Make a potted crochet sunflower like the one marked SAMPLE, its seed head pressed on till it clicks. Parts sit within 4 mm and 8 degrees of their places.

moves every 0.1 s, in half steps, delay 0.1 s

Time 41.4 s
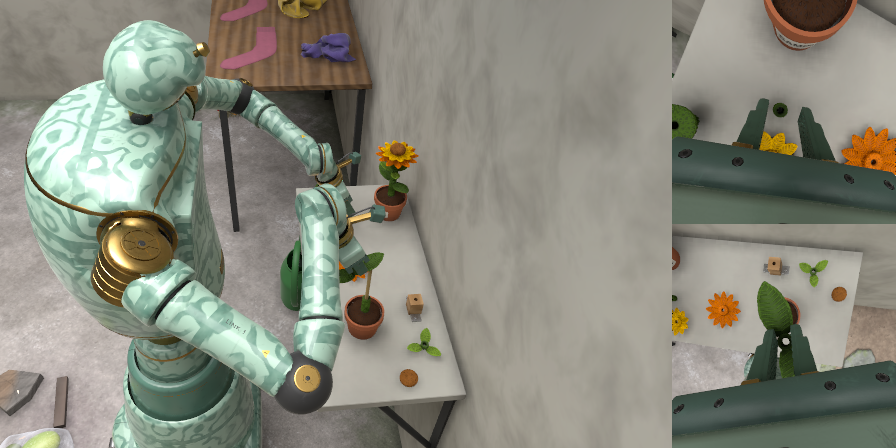C545 R521715438538590521548500412017e498692360 L519769532541590515533500406036e441707569

R493512544502490500500
R495512524
hold
R500500500500500498500
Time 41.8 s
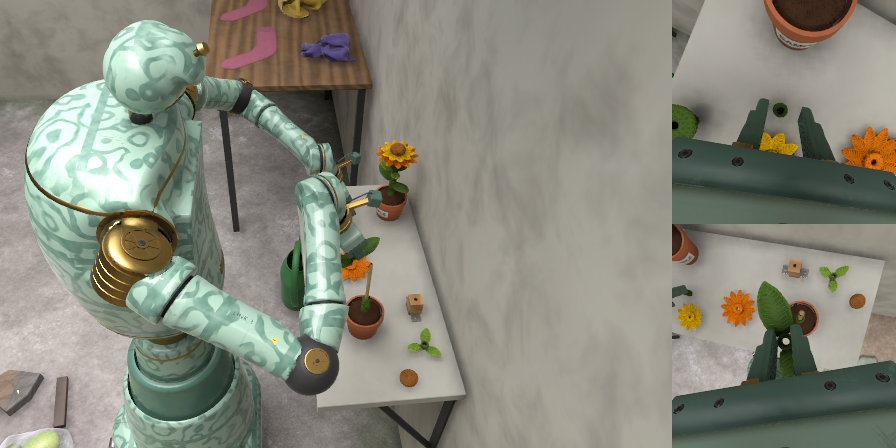C545 R520717445537590523552500415017e499695365 L519769531541590515533500406036e441707569

hold
hold
R516500496
R536502493 L500502500
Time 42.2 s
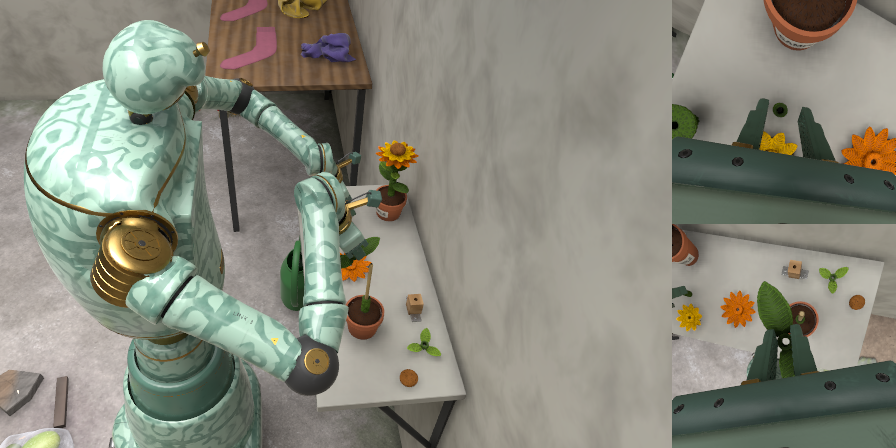C545 R520717445538590523552500415017e499695365 L519769531541590514533500406036e441707569

R542504491 L500512500
R538504493 L500524502
R524504495 L500530502
R506506498 L500526502
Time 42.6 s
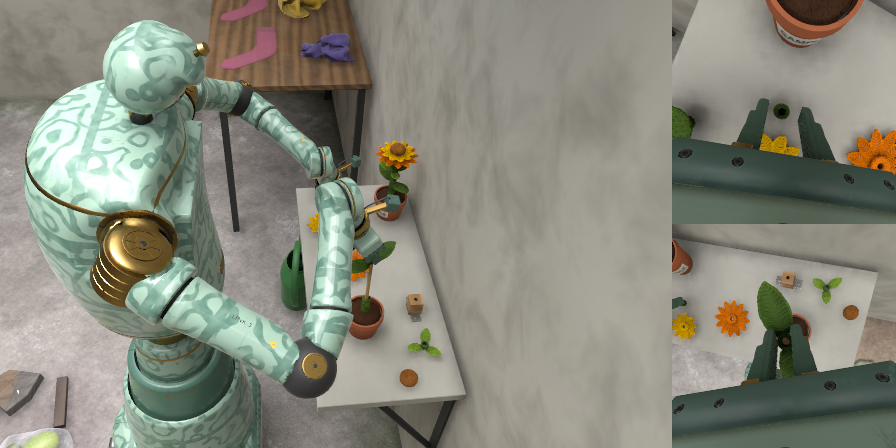C545 R529718443537590523552500415017e498697365 L519774532541590514533500406036e441709568

R500512500 L500516502
R498516500 L500506500500500500475
R498528500
R500542500
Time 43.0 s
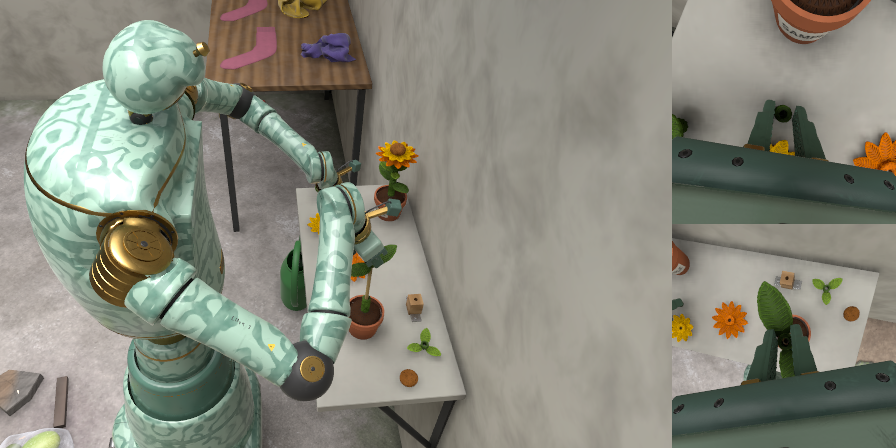C545 R529722443537590523552500415017e496700365 L519776532541590514533500406017e441710568

R500558498e474546499
R498570498 L498496500
R498576500 L498482500
R500576500 L500464496500502500500
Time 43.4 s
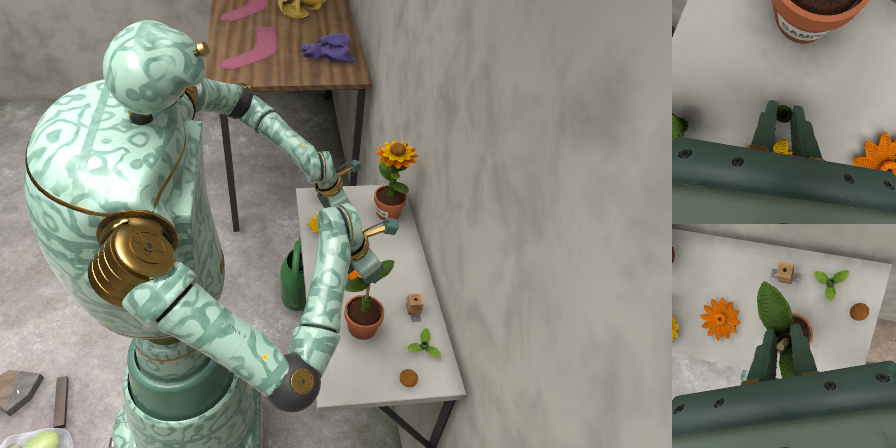C545 R530737443537590523552500415017e490710364 L519775532541590514533500406017e441709568

R500562500 L501450476500506502500
R498544500 L501442452500512502500
R498526498 L502440432500518504500
R498510498500500500510 L502440422500520504500e539506477
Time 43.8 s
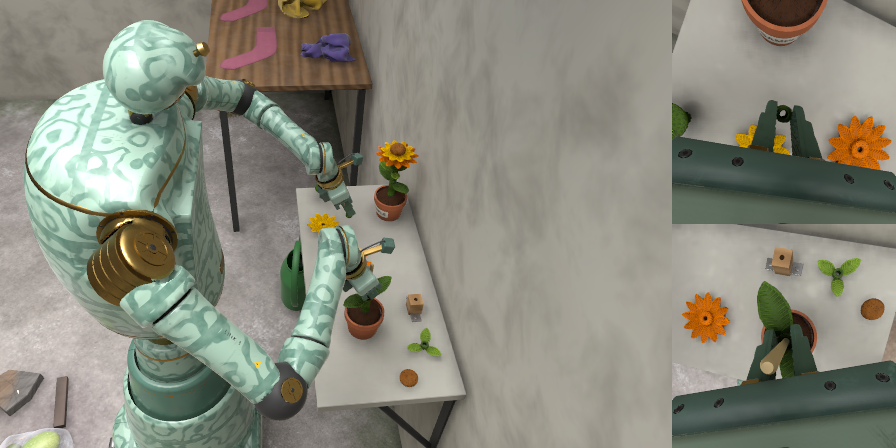C545 R529748443537590523552500415017e487714364 L519764525541590511526500404017e443707568

R500502500500500500509 L504442416500522504500
R498498500 L504444414500524504500
R488484492 L502446412500526502500
R476472483 L500448412498528502500
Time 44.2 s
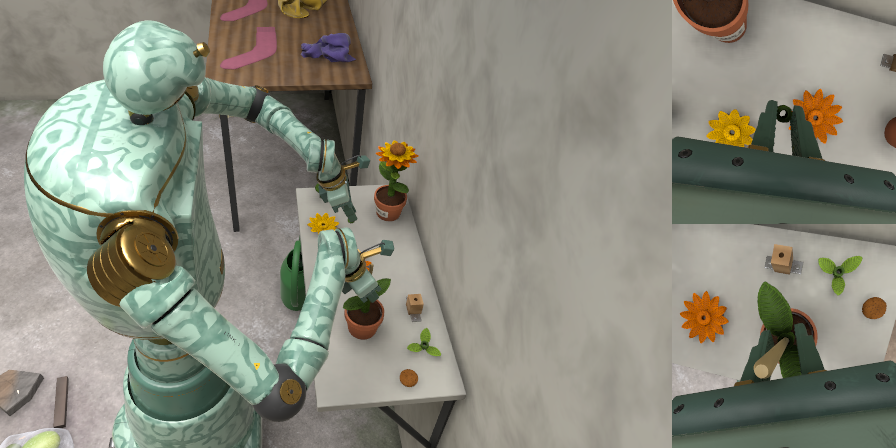C545 R529748442537590523552500415026e486715364 L520751506540591504509501400017e453708562

R471468479 L500448412498528502500
R475470475 L502448410500528500500
R485480462500502500500e489492468 L502450410500528500500
R497492448500504502500e479494457 L502450410498528500500
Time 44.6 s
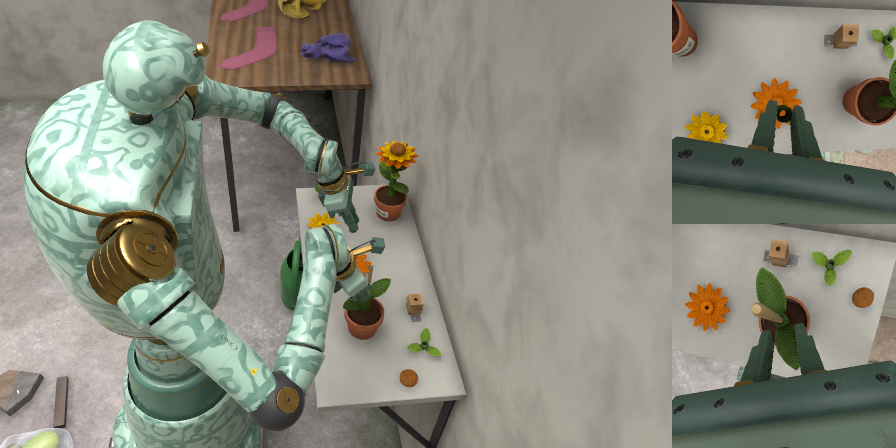C545 R524741436538590523552500414026e485712356 L520739484540592495485501401017e468705551

R519510440500506502500 L502448410498528500500
R541528441500508500500 L502448412498526498500e547484441
R559542451498508500500 L502450412498524498500
R573550462498510500518 L502448410498524498500
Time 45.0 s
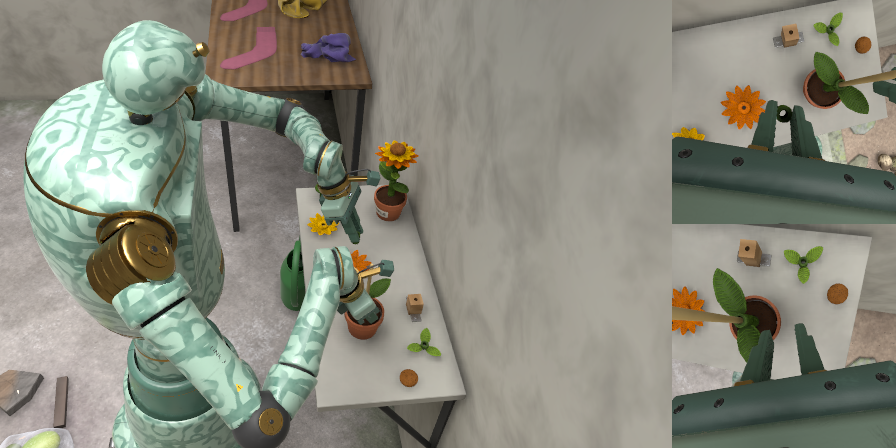C545 R532746424538590520547500412026e480711349 L521728464539591486465500406017e479701538

R577556478500510500500 L502448412498522496500
R576556492500510498500 L500450416498520496500
R578556506500510498500 L500456432498516498500
R576556520500510498500 L501470454498510498500e513488460
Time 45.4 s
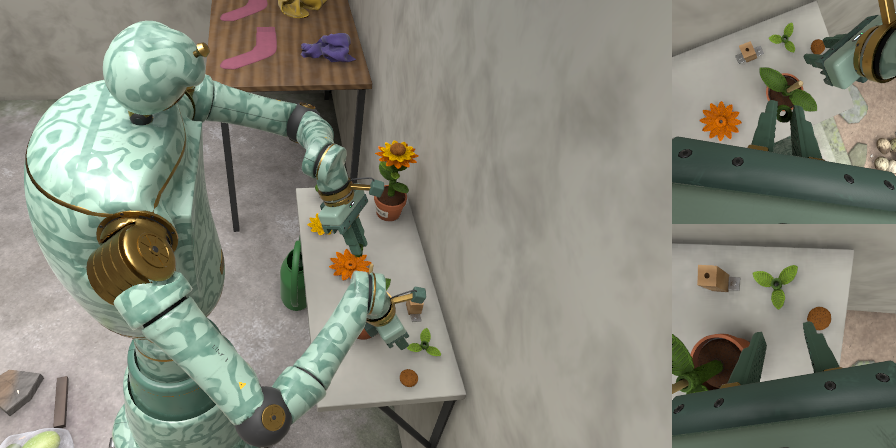C545 R549759421539590517540500408044e482714355 L521717446538590480451501413017e487694524

R571556534500510498500 L501484476
R565552544500508498500 L498494494
R547538543500506498500
R531524535
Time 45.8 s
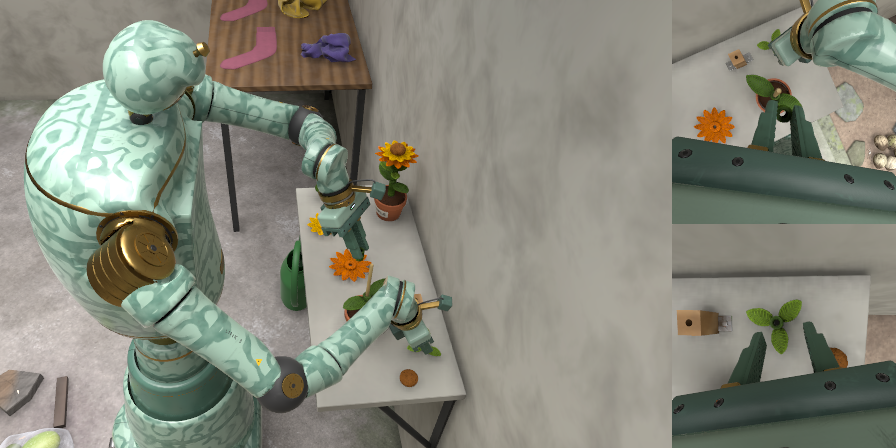C545 R562770427540591515535500406044e487715368 L521715443538590478450501414017e488693521

R516510520
hold
hold
hold
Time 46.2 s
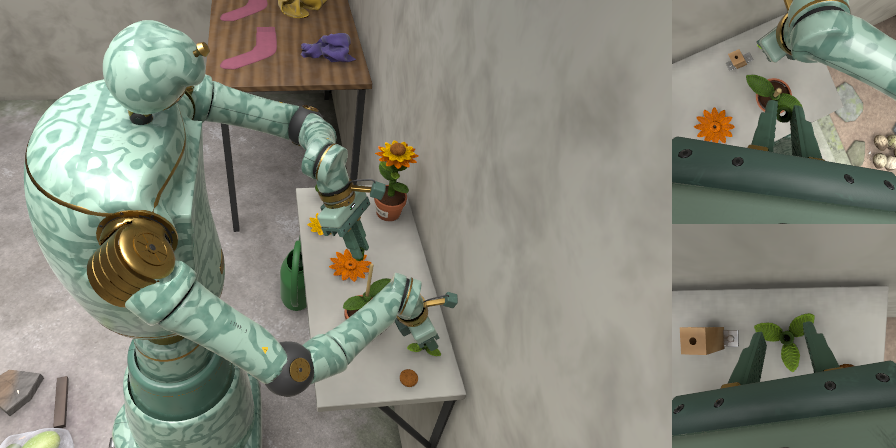C545 R565772431541590515534500406044e489715375 L521715443538590478450500414017e488693521

hold
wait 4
L512502498
L526502495
L530502493
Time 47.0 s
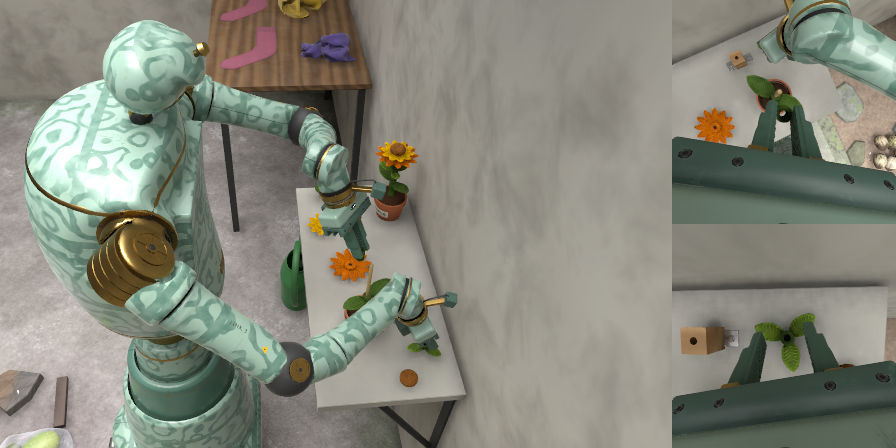C545 R565772431541590515534500406044e489715375 L523715443538590479450500414017e488694520

R500500500500500500482 L528504493
R500508500 L516506496
R500516500 L506508500
R500520500 L500510500
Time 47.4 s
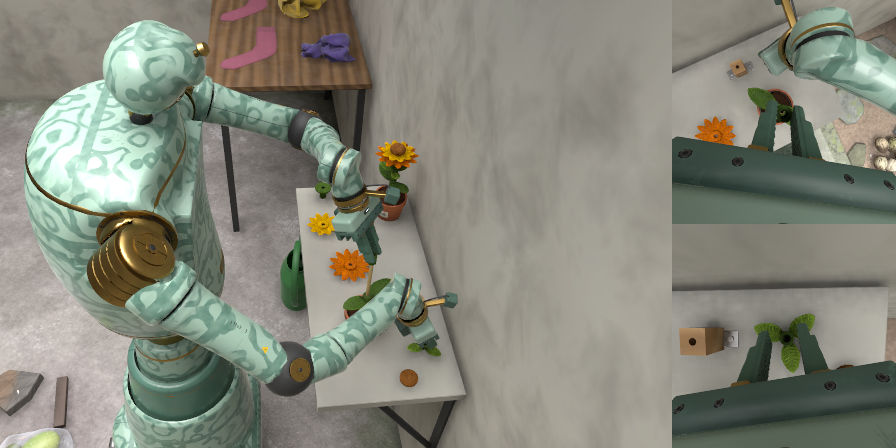C545 R565774431541590515534500406026e489716376 L528717442538590478450500414017e488695518

R500520500500502498500 L498516500
R500514500 L498534500
R500506500 L498554502
R500502500 L498576504e472556503
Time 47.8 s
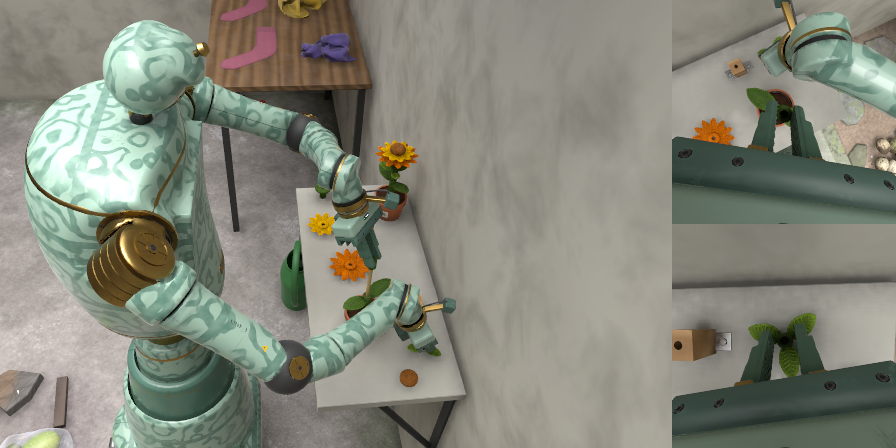C545 R566777431542590514533500406026e488716377 L528723442538590478450500414017e485699519

R498502500500500500484 L498590502
L498580500
L498560500
R500498500 L498534502
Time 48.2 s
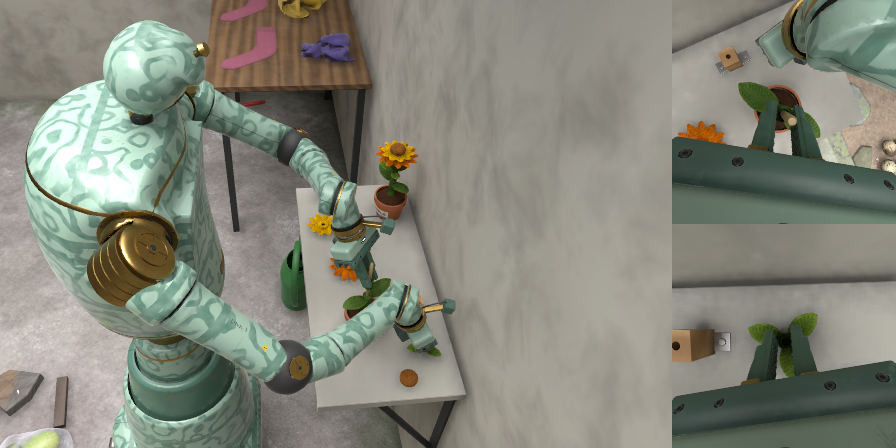C545 R565778431542590514533500406017e488717377 L528741442538590478450500414017e479710519

R500494500500500500493 L498512502500502500511
R498476502500498500500 L500502500
R496454500500494502500 L498498500
R486430502500486504500 L484482508
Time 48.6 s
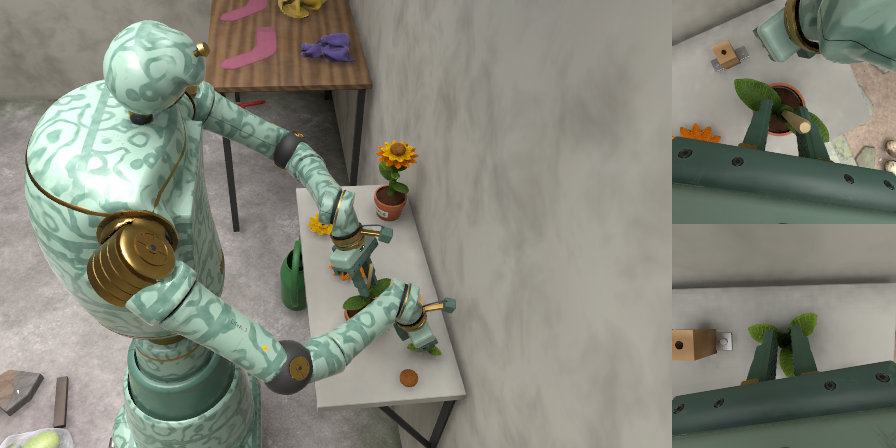C545 R565776431542590514534500406017e489716376 L528744442538590478449500414028e479710519

R476410503498476504500 L472466517
R468406507498470504500 L467464527500498500500
R466410507498468504500 L467470537
R466416507498466504500 L468484563500496500500e481502558
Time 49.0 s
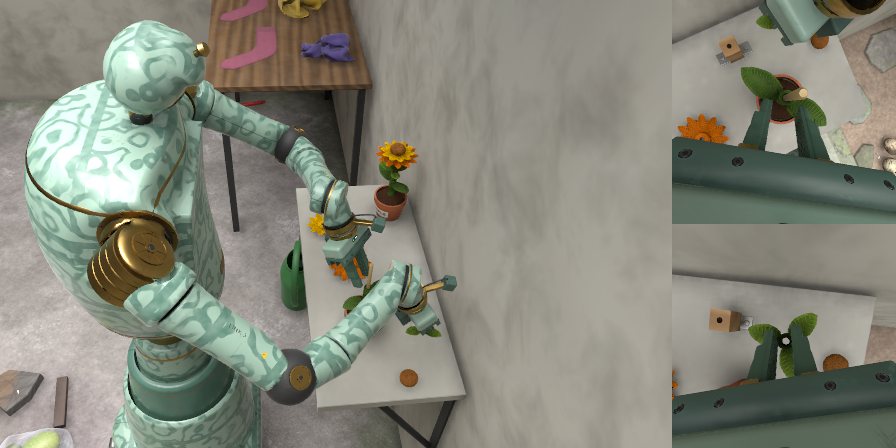C545 R560756432536591521551500414017e491710367 L522737447538590478450500414028e479709526

R464420507498466504500 L470498587500494500500e466506577
R462422507500468502500 L471508601500492502500e456504589
R460422507500468502500 L473512607502490502500e446500591
R458426507500468502500 L475516605502490502500e440498587
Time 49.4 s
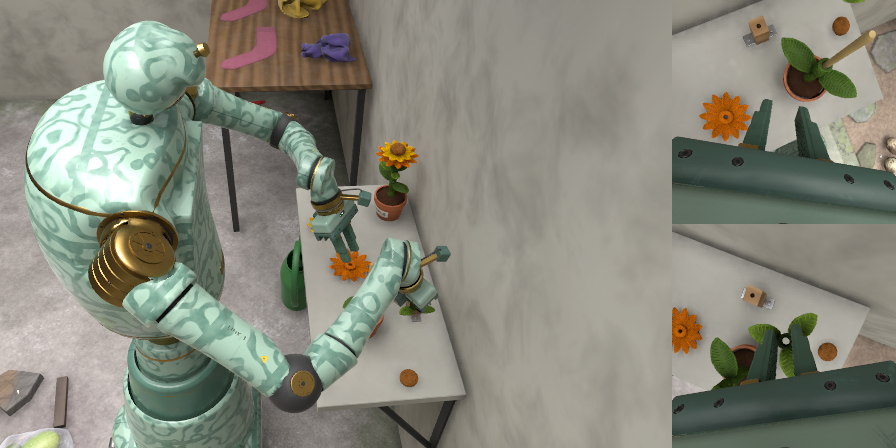C545 R552738434529591528570500429017e494703361 L516737466539590480454500411028e469710545

R456426507502466500500 L477520605502490502500
R450424509502466500500 L479522608502490500500
R444426509502468500500e506472484 L479522606500490500534
R436442510502472500500 L479522604500490500500
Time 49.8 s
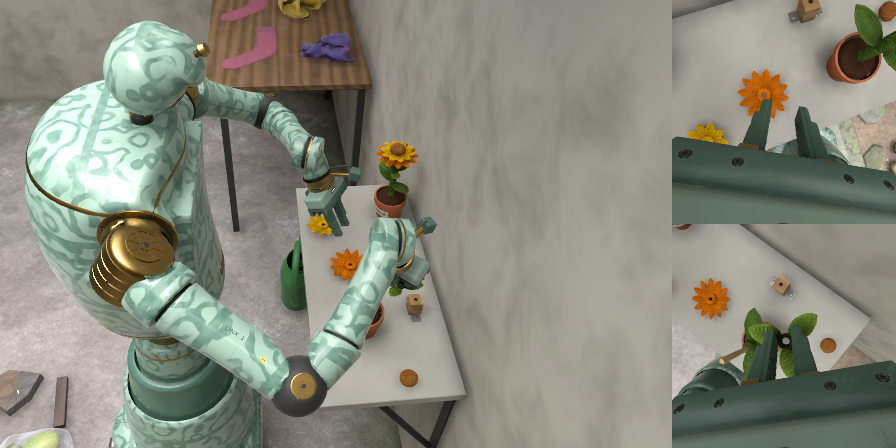C545 R542722435522591536586500448017e495696357 L512742490540590483461500408028e453707563

R434460508502476500500 L479524604500490500500
R446486507502482500500 L481526606502488500500
R460508505502488500500 L481526604502488500500
R478510503502492500500 L481528604500490500500
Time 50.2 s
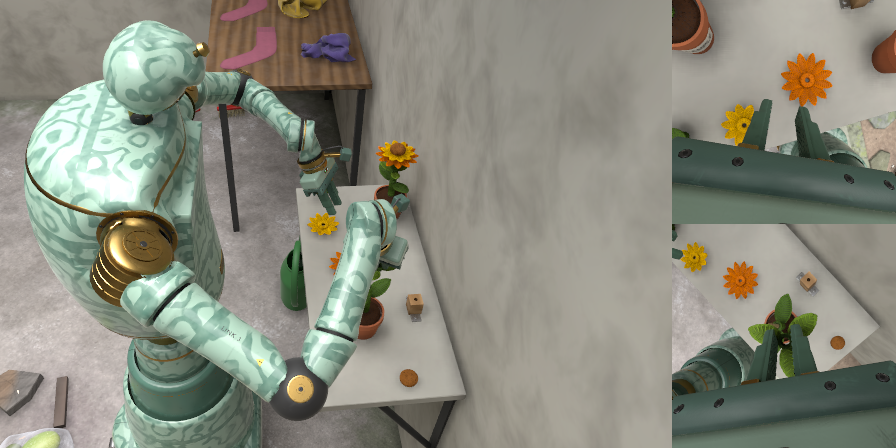C545 R529716437517590540593500463017e494696354 L507748513541590487469500405057e435698576

L483530602500490500500
L483532602500490500500
L483536602500492500500
L484540598500492500500
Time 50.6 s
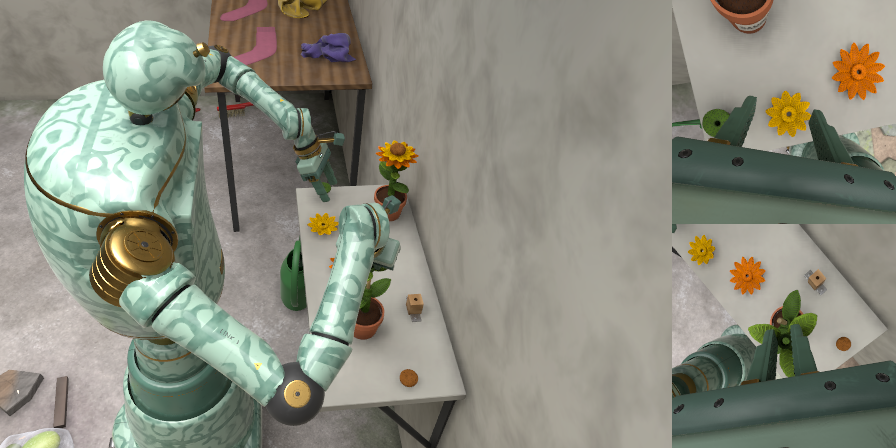C545 R527717437516590541594500465017e494696354 L504755536542590489476500403062e422687583

L484544594502492498500
L486544572502494498500
L491538544500496500500
L498522520
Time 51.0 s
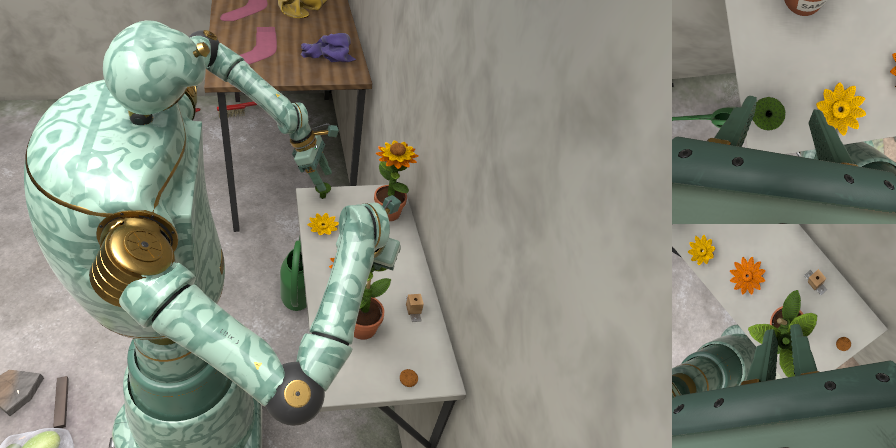C545 R527716437516590541594500465017e494696354 L501765553543590492481500402062e417683584

hold
hold
hold
hold
hold
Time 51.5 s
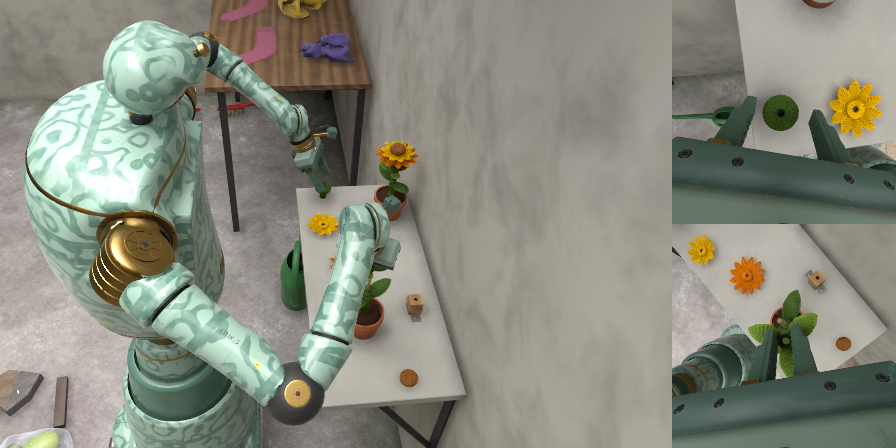C545 R527717437516590541594500465017e494696354 L501766555543590492481500402062e418683584

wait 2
R500500512 L500512498500500500497
R503502524 L500524500500500500497
R505504530 L498530502
R505504528 L498528502
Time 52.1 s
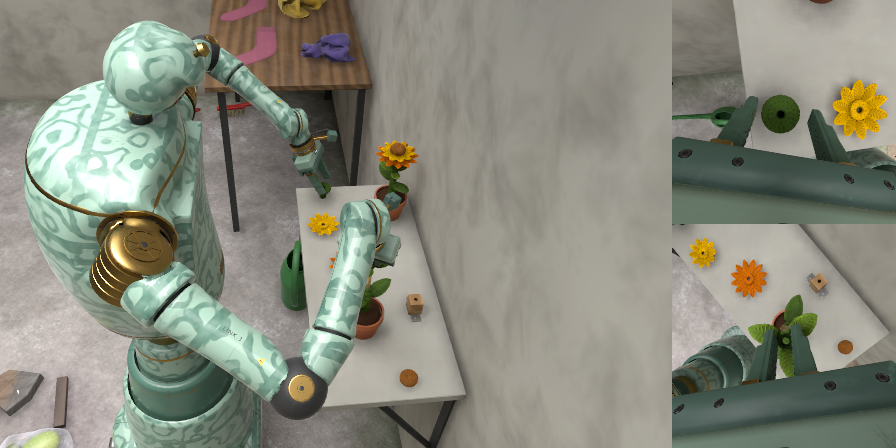C545 R528717442515590541594500465017e495696358 L501771555543590492481500402059e418686583

R502506514 L500516500
R500508504 L500504500500500498480
R498510498
R498516498
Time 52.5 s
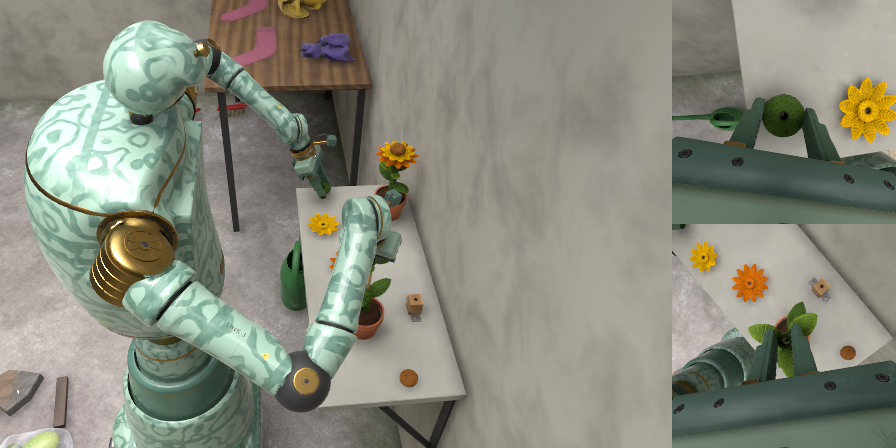C545 R528719444516590541594500465017e496698359 L501773555543590492481500402045e418687583

R500528500
R500540500 L500496500500500500494
R500556500 L500482498
R500566498 L500464494
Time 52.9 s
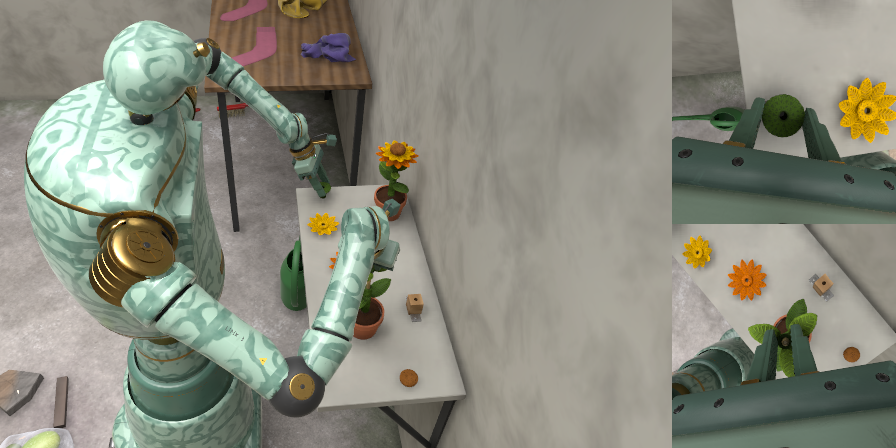C545 R528728444515590541594500465017e493703359 L501772555544590492481500402045e418687583

R498558498e474540501 L503454472500502502500
R498544498 L507448448500506502500
R500524500 L512448430500508502500
R500510500500500500510 L514448416500510500500
